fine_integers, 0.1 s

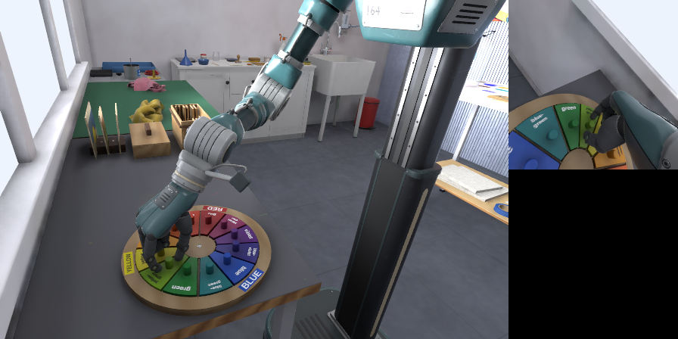R 523 40 33, 1 1 -100, 95 32 1, 14, tips 15 27 124, 15 67 125, 6 44 68, -10 40 61, -22 40 54. Base. Camera 573 451 425, -40 -79 -46, -90 42 6
52335,4016,3261,18285,25501,197,1377,1491,2668,12383,1494,6693,12523,617,4397,6765,-986,4022,6083,-2201,4038,5384,0,0,0

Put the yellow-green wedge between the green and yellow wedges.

52310,4011,3320,18283,25498,201,1378,1491,2768,12383,1494,6593,12523,617,4397,7465,-986,4022,6583,-2101,3938,5984,-11,-9,0
